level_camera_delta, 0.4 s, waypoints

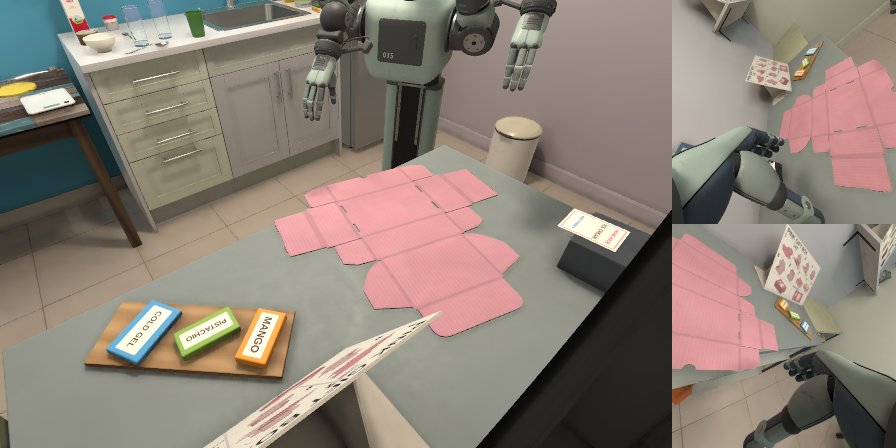R -37 389 891, 0 100 0, -42 0 -91, 81, tips 13 -10 103, 18 89 104, 3 90 105, -11 90 102. L 361 293 809, 0 100 0, 42 0 91, 81, tips 13 10 103, 18 -89 104, 3 -89 105, -11 -90 102. Base. Camera 1379, -2 65 76, 100 3 0

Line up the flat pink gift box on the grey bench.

R500500499 L499500500 B555383624
